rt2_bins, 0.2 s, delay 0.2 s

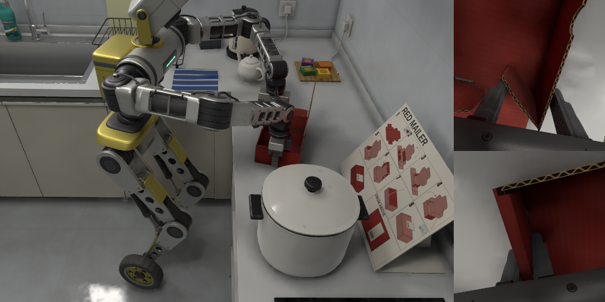R 495 -53 18, 0 0 -100, 0 100 0, 9. L 443 145 48, -1 -4 -100, -100 -1 1, 55. Base. Camera 573 -1060 896, -18 74 -64, 97 26 2

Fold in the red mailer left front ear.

0 128 128 128 128 128 128 239 127 128 128 128 128 128 129 128 128 128
